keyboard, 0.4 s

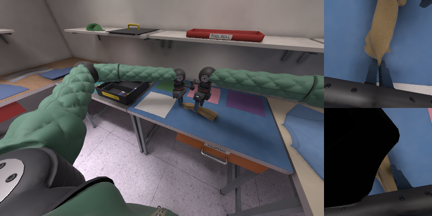R 233 448 529, 0 100 0, 71 0 70, 58. L 135 489 610, 17 98 -7, -59 5 -81, 7. Base. Camera 1266, 0 66 75, 100 0 0

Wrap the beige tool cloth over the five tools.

R> r16
